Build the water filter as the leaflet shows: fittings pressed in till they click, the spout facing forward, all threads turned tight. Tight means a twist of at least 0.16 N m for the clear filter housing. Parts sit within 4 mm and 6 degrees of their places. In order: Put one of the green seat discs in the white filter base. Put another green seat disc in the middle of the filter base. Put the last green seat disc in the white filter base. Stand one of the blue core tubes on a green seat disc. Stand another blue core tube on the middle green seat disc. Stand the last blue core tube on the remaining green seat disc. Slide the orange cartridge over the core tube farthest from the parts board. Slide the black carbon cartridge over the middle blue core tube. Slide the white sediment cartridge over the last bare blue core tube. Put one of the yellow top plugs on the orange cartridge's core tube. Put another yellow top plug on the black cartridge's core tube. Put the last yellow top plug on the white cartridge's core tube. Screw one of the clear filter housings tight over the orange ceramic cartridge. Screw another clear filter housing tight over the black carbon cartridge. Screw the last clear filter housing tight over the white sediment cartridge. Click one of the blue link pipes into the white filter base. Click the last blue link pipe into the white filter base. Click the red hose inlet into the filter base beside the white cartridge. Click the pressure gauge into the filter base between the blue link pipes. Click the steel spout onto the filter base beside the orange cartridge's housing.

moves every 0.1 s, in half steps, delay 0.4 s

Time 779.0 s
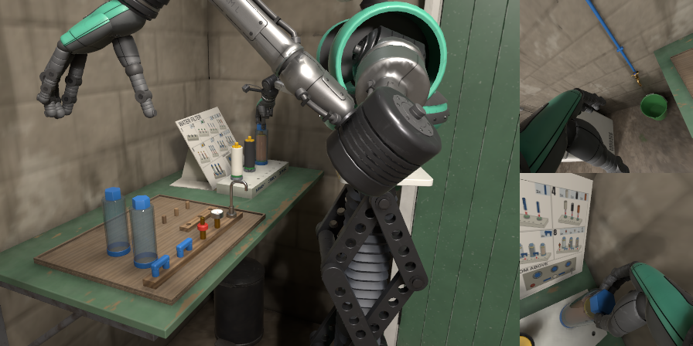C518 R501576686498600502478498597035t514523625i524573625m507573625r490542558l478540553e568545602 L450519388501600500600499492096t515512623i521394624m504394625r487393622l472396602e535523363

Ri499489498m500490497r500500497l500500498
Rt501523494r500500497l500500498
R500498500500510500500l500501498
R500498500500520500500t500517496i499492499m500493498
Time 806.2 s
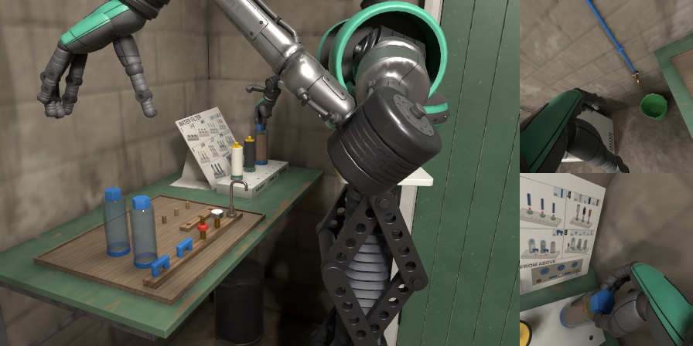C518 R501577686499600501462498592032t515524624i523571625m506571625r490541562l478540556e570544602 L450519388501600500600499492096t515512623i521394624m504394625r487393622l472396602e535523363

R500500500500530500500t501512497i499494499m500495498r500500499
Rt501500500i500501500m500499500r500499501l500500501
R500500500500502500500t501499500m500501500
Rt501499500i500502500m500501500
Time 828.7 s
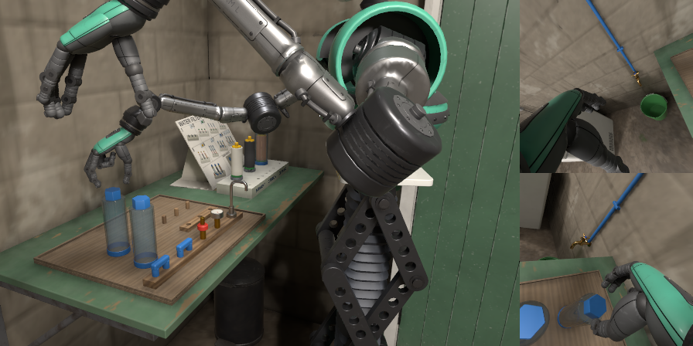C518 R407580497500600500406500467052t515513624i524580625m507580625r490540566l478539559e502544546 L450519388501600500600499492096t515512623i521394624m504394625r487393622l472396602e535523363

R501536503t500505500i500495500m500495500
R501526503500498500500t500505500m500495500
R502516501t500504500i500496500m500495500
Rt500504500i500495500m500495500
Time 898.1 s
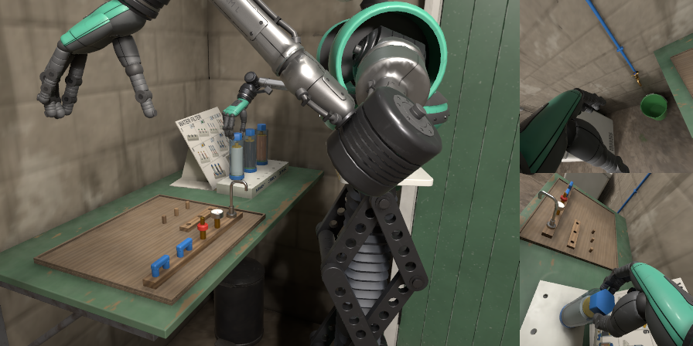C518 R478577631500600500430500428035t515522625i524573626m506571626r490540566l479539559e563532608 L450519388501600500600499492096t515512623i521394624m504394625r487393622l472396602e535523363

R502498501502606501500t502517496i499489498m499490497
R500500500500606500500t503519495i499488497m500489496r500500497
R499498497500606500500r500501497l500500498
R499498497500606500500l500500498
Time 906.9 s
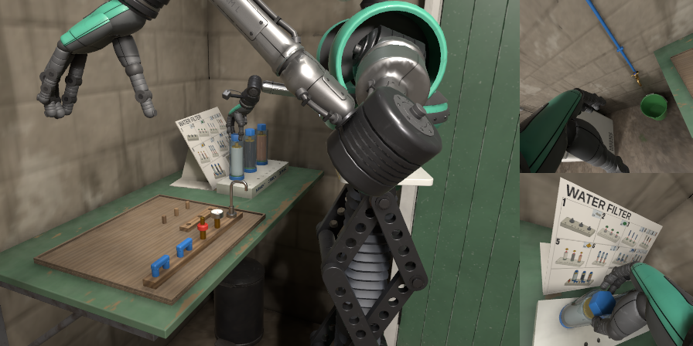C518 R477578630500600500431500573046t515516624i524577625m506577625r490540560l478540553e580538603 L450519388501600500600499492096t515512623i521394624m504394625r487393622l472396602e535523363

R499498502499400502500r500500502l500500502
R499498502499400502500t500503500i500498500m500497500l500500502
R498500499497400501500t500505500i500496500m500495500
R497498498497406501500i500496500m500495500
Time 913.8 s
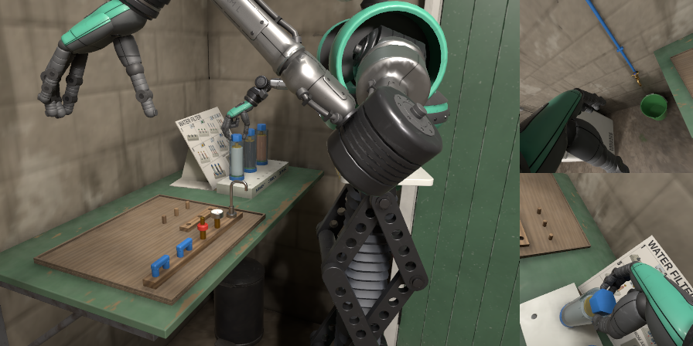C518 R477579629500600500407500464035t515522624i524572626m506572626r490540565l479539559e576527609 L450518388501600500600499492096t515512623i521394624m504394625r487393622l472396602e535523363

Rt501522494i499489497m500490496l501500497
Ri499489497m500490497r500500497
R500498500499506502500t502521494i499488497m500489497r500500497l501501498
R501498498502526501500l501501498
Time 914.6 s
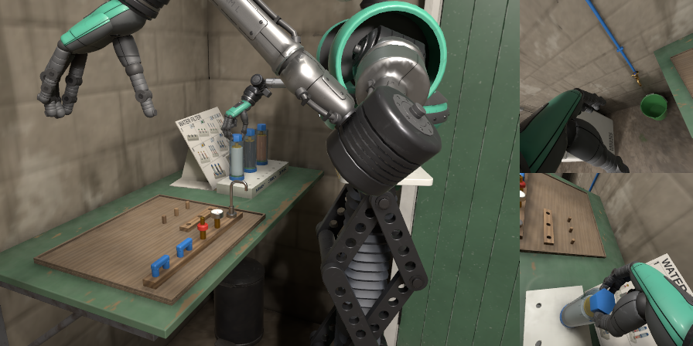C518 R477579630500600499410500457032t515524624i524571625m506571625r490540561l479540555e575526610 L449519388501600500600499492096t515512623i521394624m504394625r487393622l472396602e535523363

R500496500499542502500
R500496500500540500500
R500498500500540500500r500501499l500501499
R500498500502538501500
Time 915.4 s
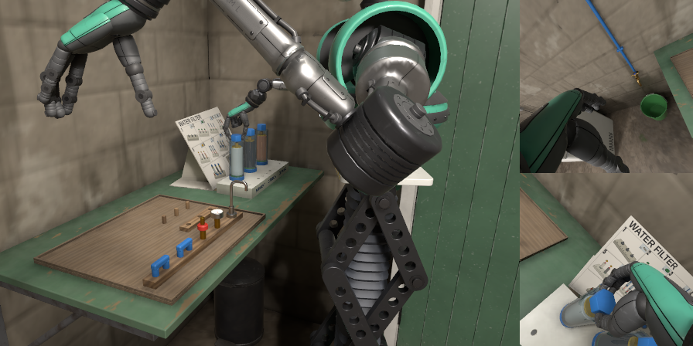C518 R477579629499600499403500522031t512524624i524570625m506571625r490542557l478541552e584529606 L450519388501600500600499492096t515512623i521394624m504394625r487393622l472396602e535523363

R500498500500540500500
R498498499500540500500
R498496496500536500500t511521494i497489497m500492497
R498496496501528498500
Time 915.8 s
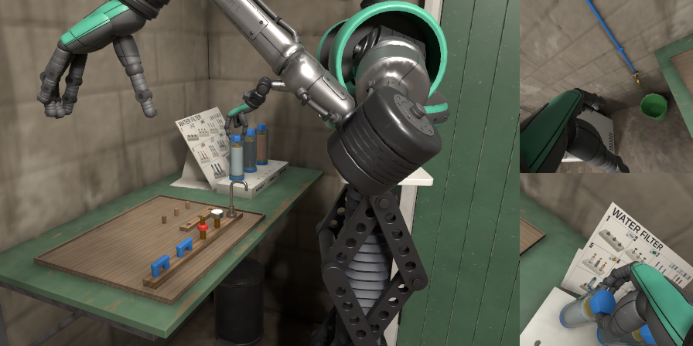C518 R477579629499600499413499549030t511525624i525569625m506570625r489543556l478542551e584530606 L450519388501600500600499492096t515512623i521394624m504394625r487393622l472396602e535523363

R497496498501520498500
R497496498500516500500t513521494
R497496498500514500500
R497496498498514499500t515522494m500494498e490492506
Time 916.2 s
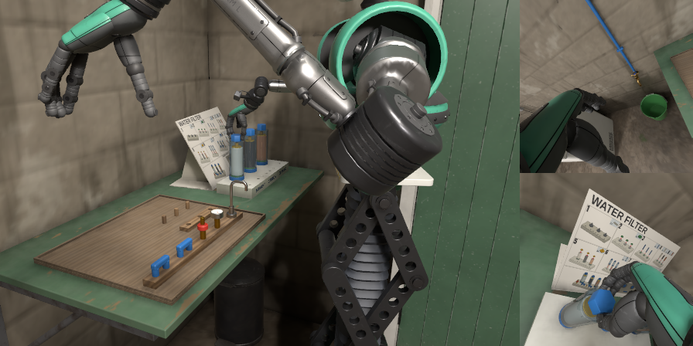C518 R478579630499600500427499568029t510525624i525569625m506568625r489543556l478542551e582530607 L450518388501600500600499492096t515512623i521394624m504394625r487393622l472396602e535523363

R497496498500514500500
R497496498500514500500
R498500499500496500500t516522494
hold
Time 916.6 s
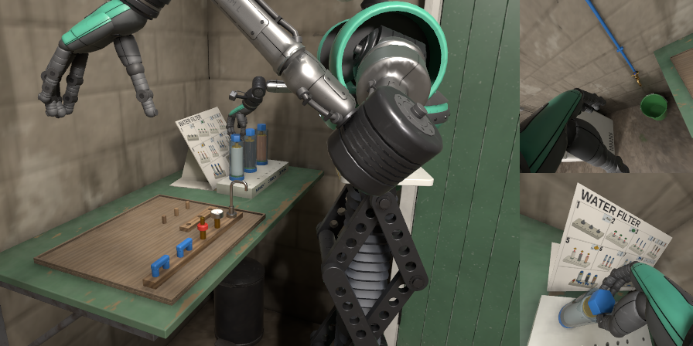C518 R478579630499600500434499575029t510525624i524569625m506568624r489543556l478542551e581530607 L450518388501600500600499492096t515512623i521394624m504394625r487393622l472396602e535523363

hold
hold
hold
R497498498t510514497i498493498m500497499
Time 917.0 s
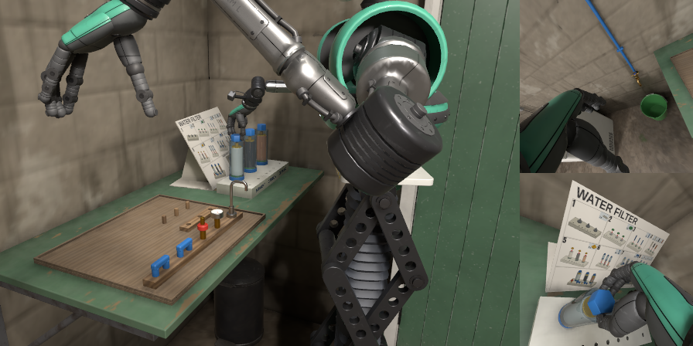C518 R478579630499600501434499576029t511525624i524569625m506567624r489543556l478542551e581530607 L450518388501600500600499492096t515512623i521394624m504394625r487393622l472396602e535523363

R497496498t502502500i500499500m500499500
Rt500499500i500501500m500501500
R497494498t500499500i500502500m500502500
R498486496t501499500i500502500m500503500
R499476497t502499500i500503500m500503500
R500472500t503496500i500504500m500505500r500499502l500499502
R500476500t505496500r500499504l501498503
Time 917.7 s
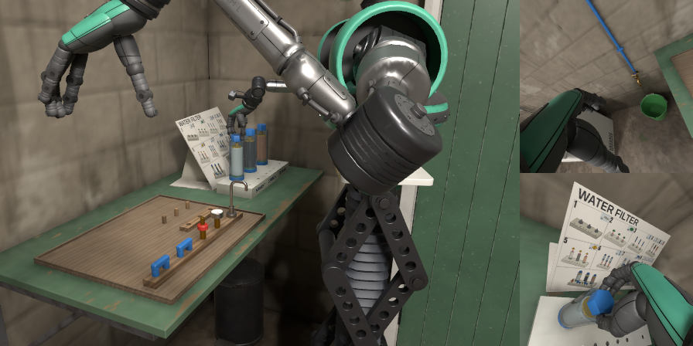C518 R477579630499600500434499576032t509522624i525570625m506568625r489543556l478542551e581530607 L450518388501600500600499492096t515512623i521394624m504394625r487393622l472396602e535523363

R500486500t504498500i499502500r501497505l501498506
Rm500502500r500499506l500500504
Rr500500504l500500503
Rr500501503l500500502
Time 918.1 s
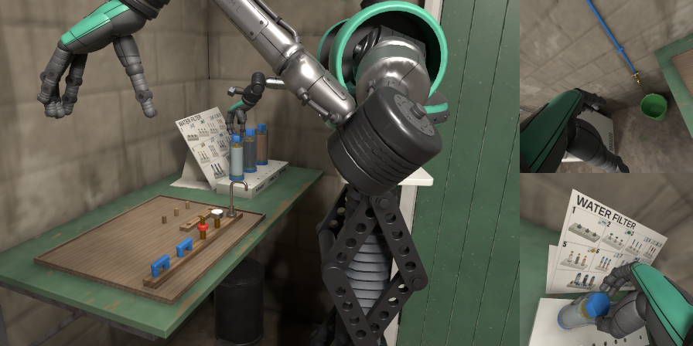C518 R477574630499600501434499576039t512519624i525574625m506573625r490542557l478541552e581530607 L450519388501600500600499492096t515512623i521394624m504394625r487393622l472396602e535523363

Rr500500502
R501502498r500500502e497526489
Rl501500501e491558476
R499504497498500499500r500500501e485576466
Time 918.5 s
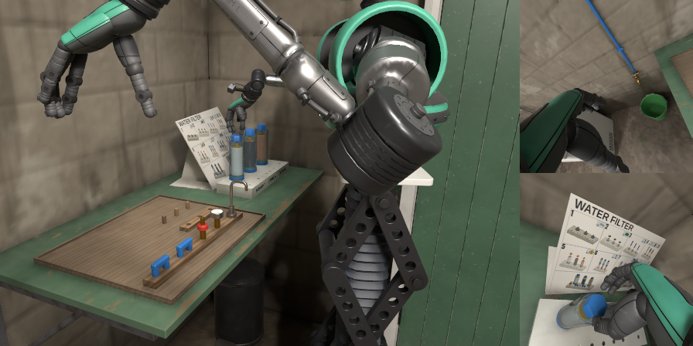C518 R477573630499600500434499576042t515518624i524575625m506575625r490541563l478540557e580529607 L450519388501600500600499492096t515512623i521394624m504394625r487393622l472396602e535523363

R498504496e478578459
R498502496l500499501e473576454
R499502495e469574450
Re463572444
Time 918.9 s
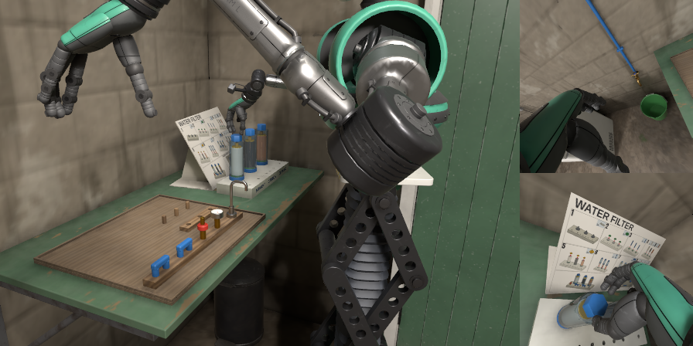C518 R477573630499600501435499576042t515518624i524575625m506575625r490541565l479540559e579539603 L450519388501600500600499492096t515512623i521394624m504394625r487393622l472396602e535523363

R499502497e457566440
R499502497498500499500e453558438
R499502495e449550440
Re464532458
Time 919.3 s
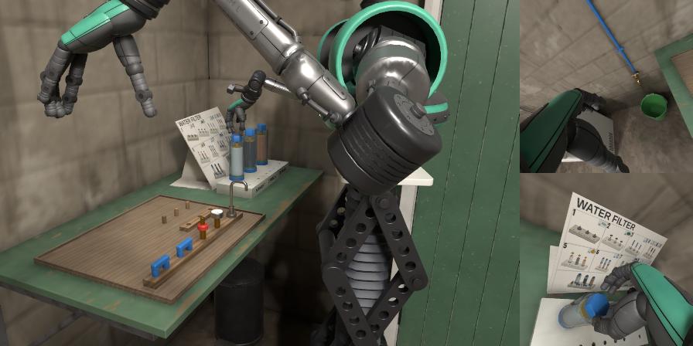C518 R477573630499600500435499576042t515518624i524575625m506575625r490540566l479539560e573555593 L450519388501600500600499492096t515512623i521394624m504394625r487393622l472396602e535523363

hold
R502500501
hold
hold
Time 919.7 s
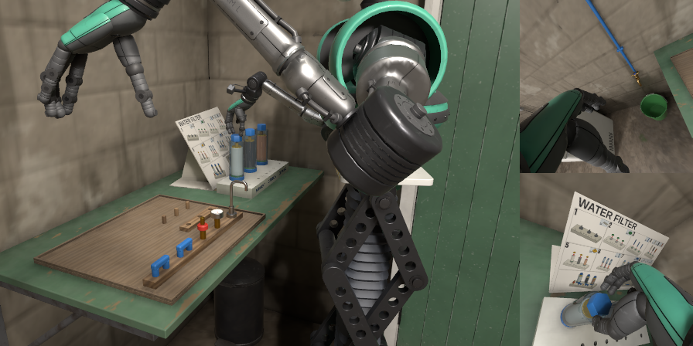C518 R477573629499600499435500576042t515518624i524575625m506575625r490540566l478539560e563565581 L450519388501600500600499492096t515512623i521394624m504394625r487393622l472396602e535523363

R495488481500496500500t500503500i500497500m500498500
R490478457t500505500i500496500m500496500
R485484426500494500500i500496500
R483500407500492500500t500504500i500496500m500496500
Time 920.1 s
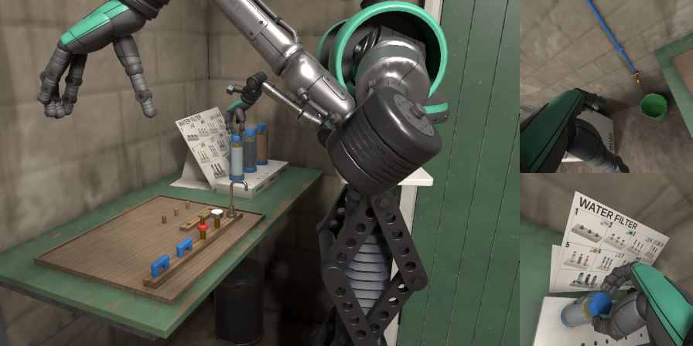C518 R477573629499600500435500576042t515518624i524575625m506575625r490540566l478539560e563565581 L450519388501600500600499492096t515512623i521394624m504394625r487393622l472396602e535523363

R481516394500490500500i500499500m500499500l500500499
R481524389500490500500t501509498i500496499m500496499r500500498l501501498
R480528388500490500500t500501500i500499500m500500501r500499500l501500500
R480528388500490500500t500508498i500496499m500496499r500500499l501500499
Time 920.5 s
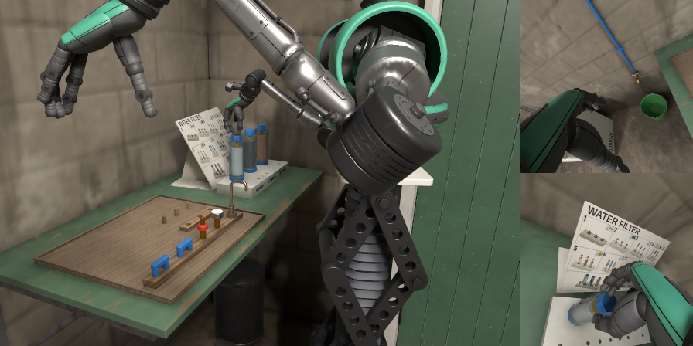C518 R475571619499600500432499574034t515522624i524571625m506572625r490540566l478539560e563567578 L450519388501600500600499492096t515512623i521394624m504394625r487393622l472396602e535523363

R480526388498490499500t499496501i500501501m500500501r500500501l500500501
R480528388498490499500
R480526388500490500500t500495501e492510474
R481528389500490500500
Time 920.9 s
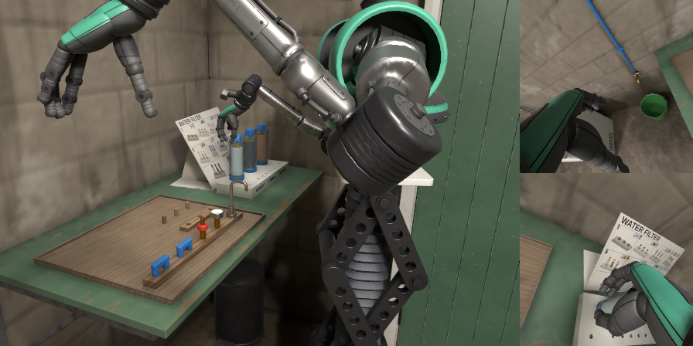C518 R471576596499600501427499569026t515527624i524568625m506569625r490540565l479539559e564570571 L450519388501600500600499492096t515512623i521394624m504394625r487393622l472396602e535523363

R481528389497490501500
R481528389497490501500
R479528390500490500500
R479528390500488500500
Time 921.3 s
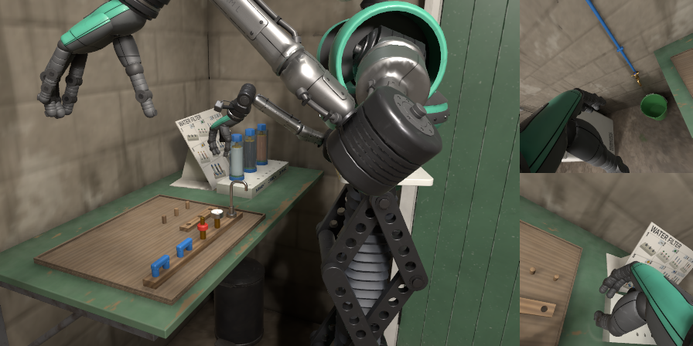C518 R467582573499600501423499564029t515525624i524569626m506569625r490540566l479539559e562573565 L450519388501600500600499492096t515512623i521394624m504394625r487393622l472396602e535523363

R480526388499488502500e472502477
R480526388499490502500e466498487
R480526391499490502500e457496491
R481528389498490499500e451496485
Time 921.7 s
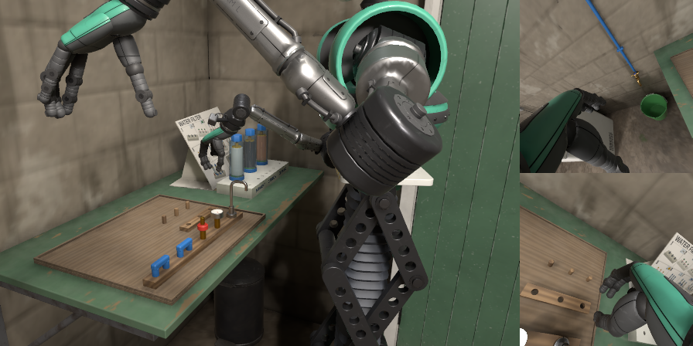C518 R463588550500600500419500558030t515524624i524569626m506569625r490540566l479539559e558575557 L450519388501600500600499492096t515512623i521394624m504394625r487393622l472396602e535523363

R480528388498490499500e442490489
R480526388497490501500e435484488
R480528391499490502500e446488470
R481532394497490501500e460492449
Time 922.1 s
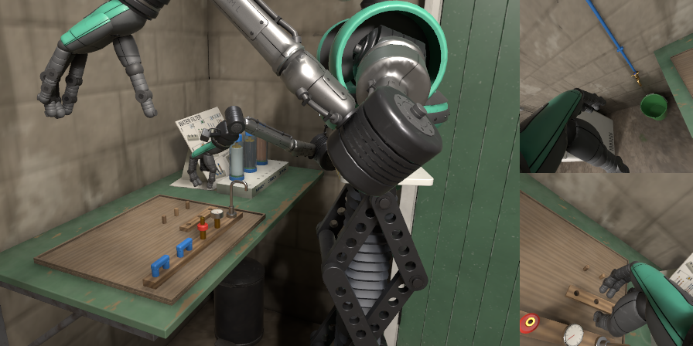C518 R459594527499600500415499552030t515524624i524569626m506569625r490540566l479539559e549574554 L450519388501600500600499492096t515512623i521394624m504394625r487393622l472396602e535523363

R483540402498490499500
R486544417500492500500
R490542441499494502500
R494534466
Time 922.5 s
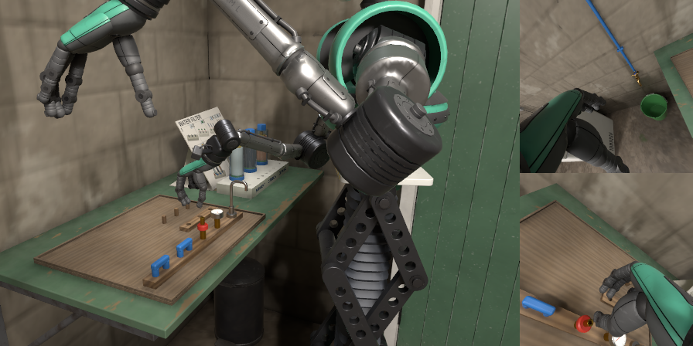C518 R455600507499600500412499547030t515524624i524569626m506569625r490540566l479539559e540572550 L450519388501600500600499492096t515512623i521394624m504394625r487393622l472396602e535523363

R498518487
R499506497
hold
hold
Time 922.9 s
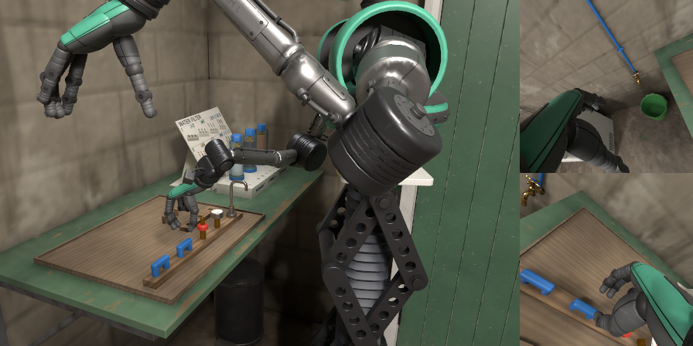C518 R452610489500600500409500542030t515524624i524569626m506569625r490540566l479539559e535571538 L450519388501600500600499492096t515512623i521394624m504394625r487393622l472396602e535523363

R506508501499502497500
R512518503499504497500
R510526503
R503530502500502500500t500503500i500497500m500497500
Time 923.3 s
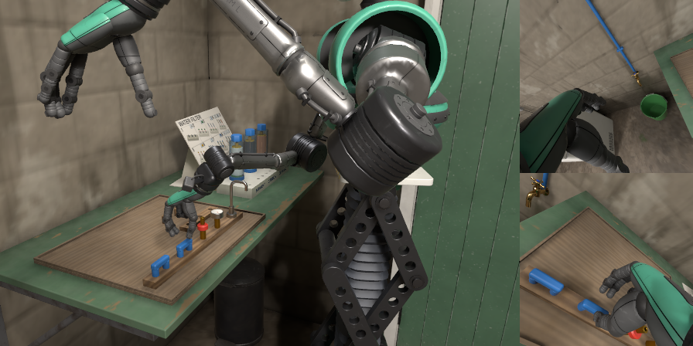C518 R452611488499600499409500542030t515524624i524569626m506569625r490540566l479539559e535571538 L450519388501600500600499492096t515512623i521394624m504394625r487393622l472396602e535523363

R502526501t500505500i500494500m500495500
R500518500m500495500
R500508500t500504500i500494500m500495500
R500502500t500504500i500494500m500495500
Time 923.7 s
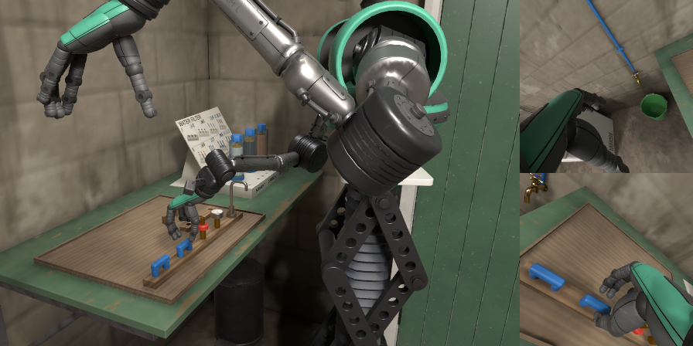C518 R453615489501600499410501544030t515524624i524569626m506569625r490540566l479539559e536571538 L450519388501600500600499492096t515512623i521394624m504394625r487393622l472396602e535523363

Ri500494500m500495500
Rt500503500i500494500m500495500
Rt500503499i500497499m500498499
Rt501513496i499493497m500494497r500500498l500500498
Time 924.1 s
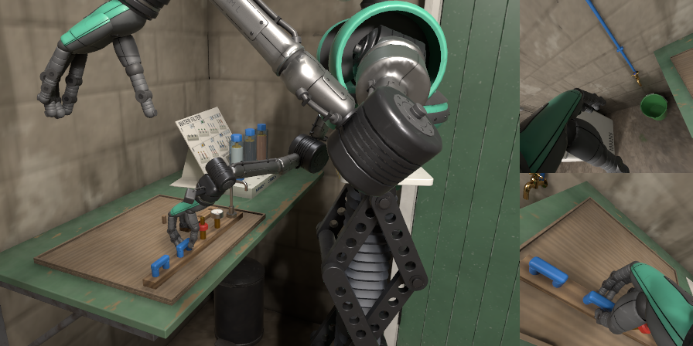C518 R453619489501600499410501544018t515530624i524562626m506563625r490540566l479539559e537572537 L450519388501600500600499492096t515512623i521394624m504394625r487393622l472396602e535523363

Rt502522492i498489495m500490495r500500497
Rt502524490i497487494m499489494l501500497
Rt502524491i497486495m499488494r500500497
Rr500500497l501501498
Rt503523491l501501498
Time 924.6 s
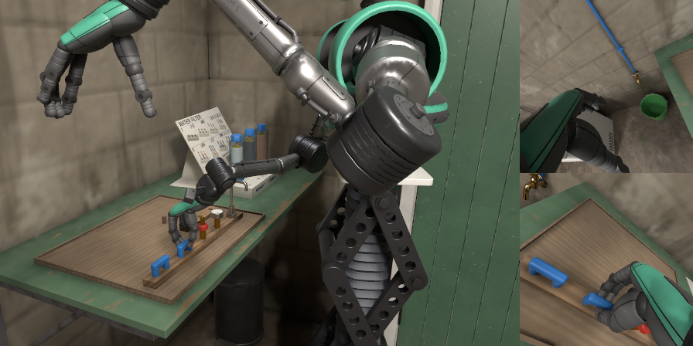C518 R453619489501600499410501544012t515532624i524559626m506560625r490540565l479539559e537572537 L450519388501600500600499492096t515512623i521394624m504394625r487393622l472396602e535523363

Rt503524491r500500497l500500498
Rl500500498
hold
Rr500501498l500501498
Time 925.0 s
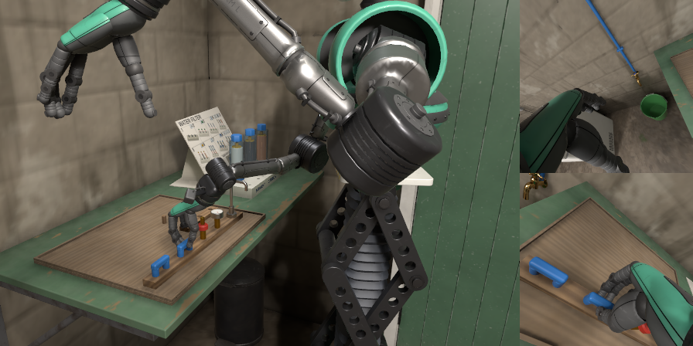C518 R453619489500600499410501544011t515533624i524558626m506559625r490540562l479539556e537572537 L450519388501600500600499492096t515512623i521394624m504394625r487393622l472396602e535523363

hold
R501490498
R501472498r500501498l500501499
R503450511
R505432531e497500528
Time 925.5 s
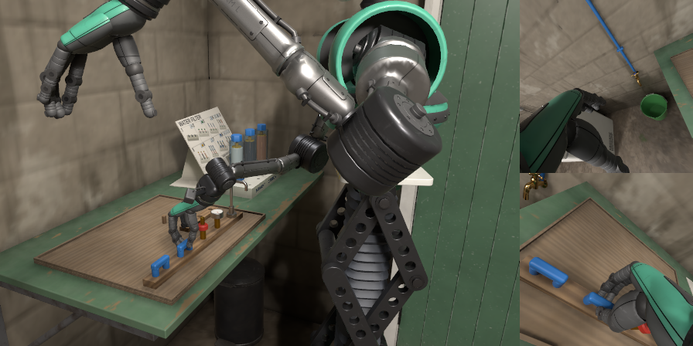C518 R453619489500600499410501544011t515533624i524558626m506559625r490541558l479541552e537572537 L450519388501600500600499492096t515512623i521394624m504394625r487393622l472396602e535523363

R508422553r499502499
R511420572
R514430587
R515446597
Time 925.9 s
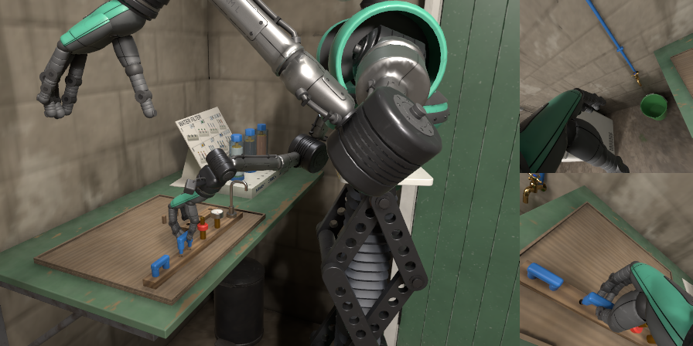C518 R454610491500600499410501544010t515533624i524558626m506559625r490542556l478542551e537572540 L450519388501600501600499492096t515512623i521394624m504394625r487393622l472396602e535523363

R517460605
R519472611e533494582
R520478612500498500500
R522480613
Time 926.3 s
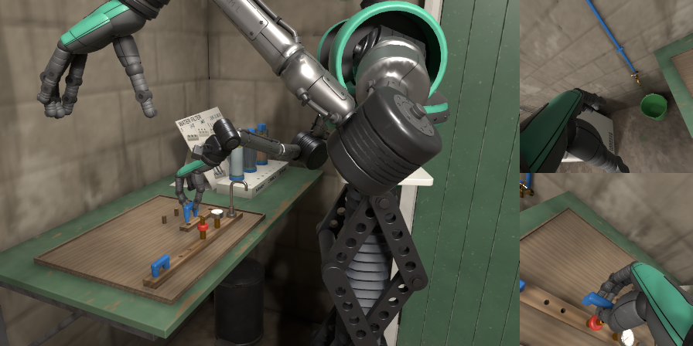C518 R457595507500600499410501544010t515533624i524558626m506559625r490543556l478542551e540572551 L450519388501600500600499492096t515512623i521394624m504394625r487393622l472396602e535523363

R523480611
R524482609
R526482610503500499500
R526480610
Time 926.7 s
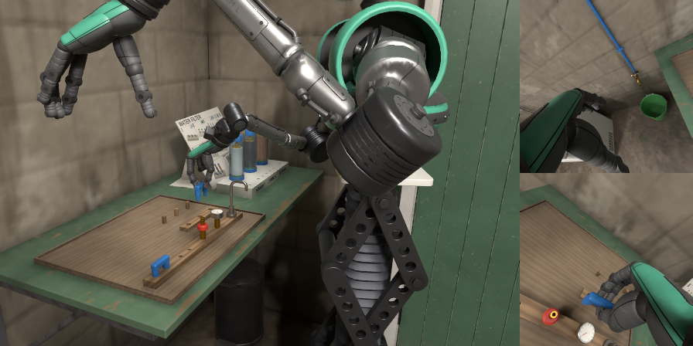C518 R461589530500600499409500542010t515533624i524558626m506559625r490543556l478542551e548570568 L450519388501600500600499492096t515512623i521394624m504394625r487393622l472396602e535523363

R527480608e559458565
R530482608500500500500
R531480609
R534480608
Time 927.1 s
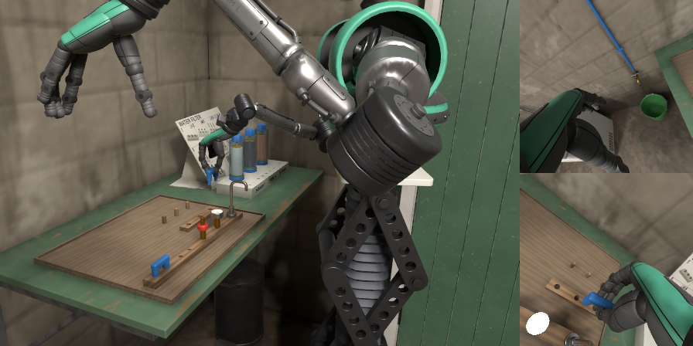C518 R467585552500600500409500542010t515533624i524558626m506559625r490543556l478542551e560564582 L450519388501600501600499492096t515512623i521394624m504394625r487393622l472396602e535523363

R535480606
R537482607
R538482608503498499500
R539482607
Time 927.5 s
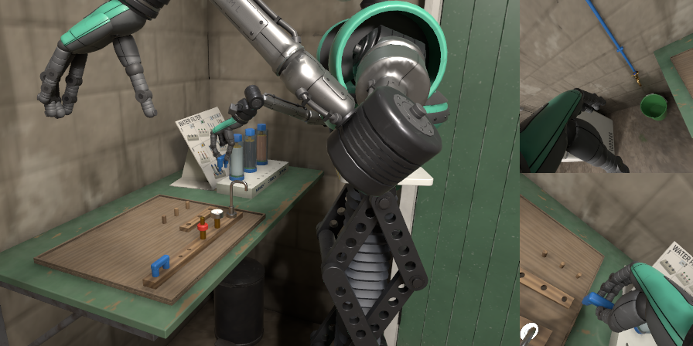C518 R473581574500600499409500541010t515533624i524558626m506559625r490543556l478542551e574555592 L450519388501600501600499492096t515512623i521394624m504394625r487393622l472396602e535523363

R542482606
R543480604500500500500
R546484603
R546486603
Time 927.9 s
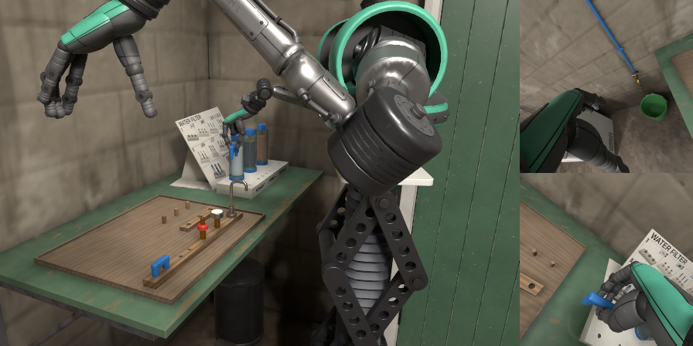C518 R480577595500600500408500539010t515533624i524558626m506559625r490543556l478542551e586550593 L450519388501600501600499492096t515512623i521394624m504394625r487393622l472396602e535523363

R546492603
R549498603
R550504604
R551506602
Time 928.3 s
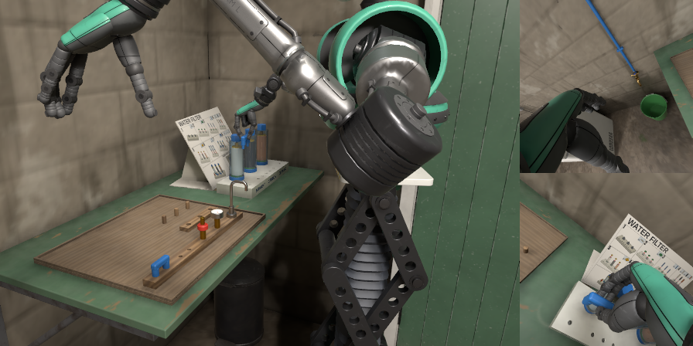C518 R489573617499600499408500539010t515533624i524558626m506559625r490543556l478542551e592549591 L450519388501600500600499492096t515512623i521394624m504394625r487393622l472396602e535523363

R551512599
R551518599
R550526597
R549534594500498500500
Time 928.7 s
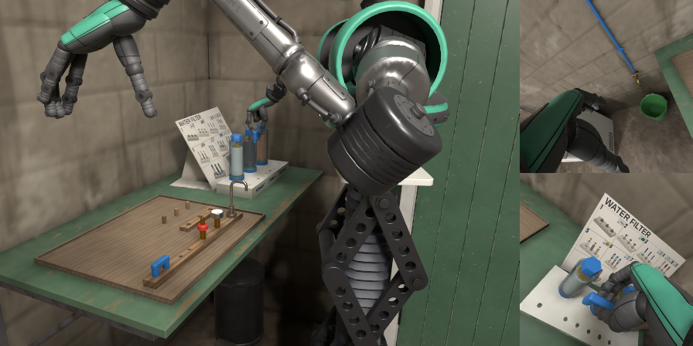C518 R497573636499600499408500539010t515533624i524558626m506559625r490543556l478542551e593548591 L450519388501600500600499492096t515512623i521394624m504394625r487393622l472396602e535523363

R537556571t504524490i497486494m500489495l500500499
R518584536
R505602507
R501602498
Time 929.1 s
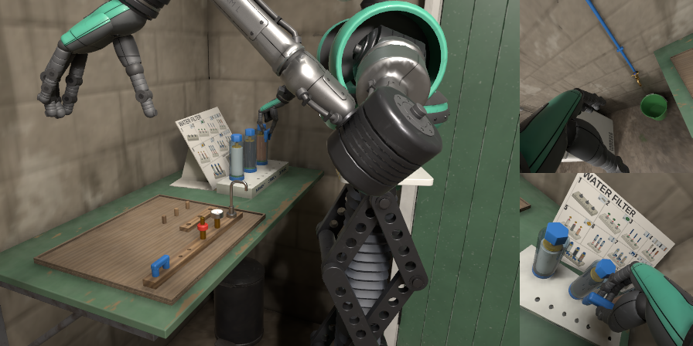C518 R509578659499600499408500538010t515533624i524558626m506559625r490543556l478542551e591546594 L450519388501600500600499492096t515512623i521394624m504394625r487393622l472396602e535523363

R500586496
R499562497
R499536497
R498514499
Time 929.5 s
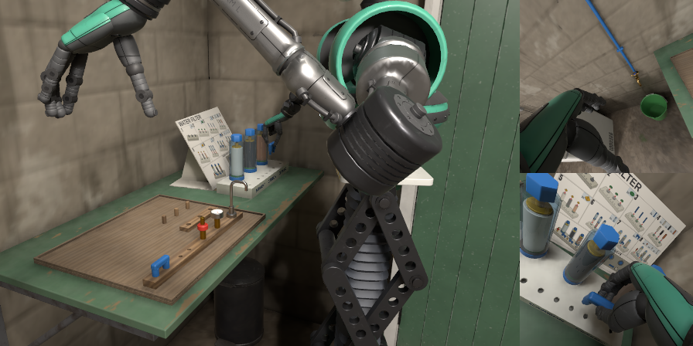C518 R511597665499600499408500538010t516534624i524559626m507559625r490543556l478542550e588549592 L450519388501600500600499492096t515512623i521394624m504394625r487393622l472396602e535523363

hold
hold
hold
R500500500501502498500
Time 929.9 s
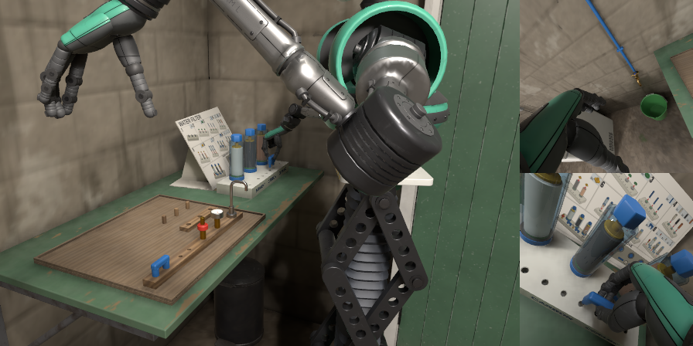C518 R511606665499600499408499538010t516534624i524559626m507559625r490543556l478542550e586552591 L450519388501600500600499492096t515512623i521394624m504394625r487393622l472396602e535523363

R501504503499502497500
R501508503498502496500
R499510502498502496500
R497510501499502497500
R498510499499502497500
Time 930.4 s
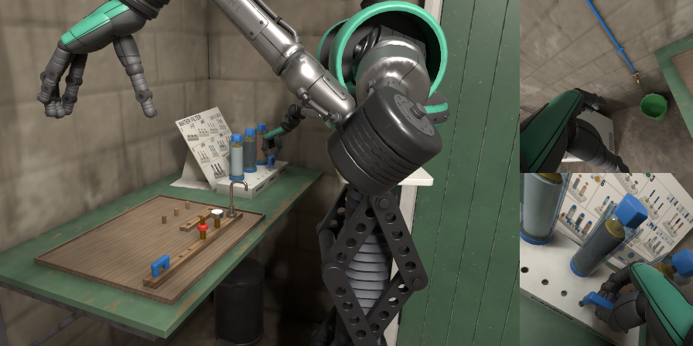C518 R511606665500600499408500539010t516534624i524559626m507559625r490543556l478542550e586552591 L450519388501600500600499492096t515512623i521394624m504394625r487393622l472396602e535523363

R500510500
R500512500
R500512500
R501512498
